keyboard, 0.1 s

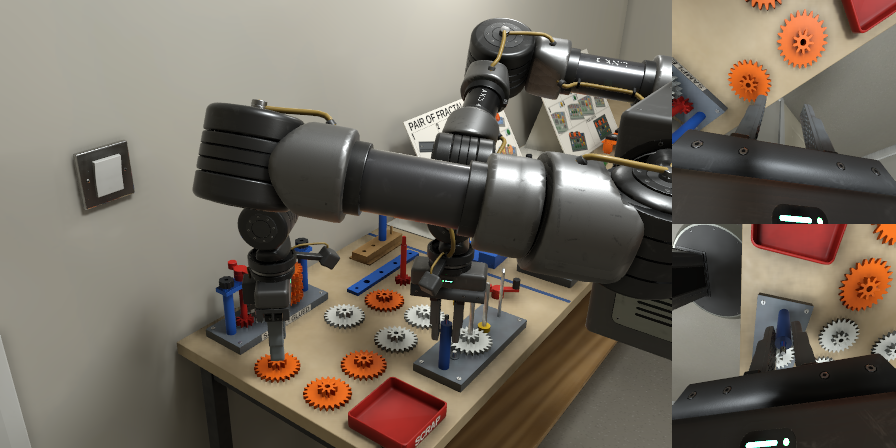R 165 604 879, 0 100 0, -97 0 26, 21. L -98 591 841, 1 100 0, 4 0 -100, 45. Base. Camera 1487, -1 42 91, 100 2 0

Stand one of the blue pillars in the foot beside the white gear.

R> r1 s1 z7 L> a4 f9 w17 q5
